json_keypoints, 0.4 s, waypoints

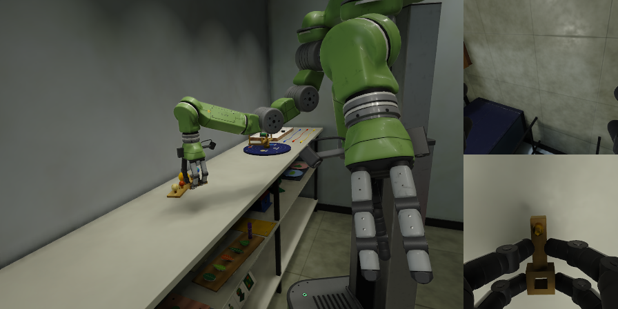R 571 -1 100, 1 0 -100, -51 86 0, 6, tips 19 -12 143, 18 11 143, -18 17 145, -18 -18 146. L 293 675 246, 4 49 -87, -54 -72 -43, 126, tips 18 74 147, 18 -74 147, -18 -74 147, -18 74 147. Base. Camera 470 925 437, -3 -97 -25, -100 5 -7
{"right": {"points": [569.9, -1.6, 220.4, 577.3, -12.6, 100.4, 563.8, 10.1, 100.4], "thumb": [18.7, -11.9, 143.4], "index": [18.4, 10.5, 143.2], "middle": [-18.4, 17.4, 145.3], "ring": [-18.4, -17.9, 145.8]}, "left": {"points": [287.9, 616.1, 350.1, 253.2, 622.7, 214.1, 332.0, 728.1, 277.5], "thumb": [18.4, 74.0, 146.6], "index": [18.4, -74.1, 146.5], "middle": [-18.4, -74.1, 146.5], "ring": [-18.4, 74.1, 146.5]}, "base": [0.0, 0.0, 0.000]}

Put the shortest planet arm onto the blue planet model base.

{"right": {"points": [528.0, -144.0, 237.2, 531.1, -153.3, 117.2, 524.0, -134.6, 117.2], "thumb": [18.9, 12.6, 129.5], "index": [18.4, -24.7, 119.7], "middle": [-18.4, -25.6, 117.3], "ring": [-18.4, 26.8, 115.6]}, "left": {"points": [287.9, 615.9, 350.1, 253.2, 622.6, 214.1, 332.0, 727.9, 277.8]}, "base": [-0.1, -0.2, 0.000]}
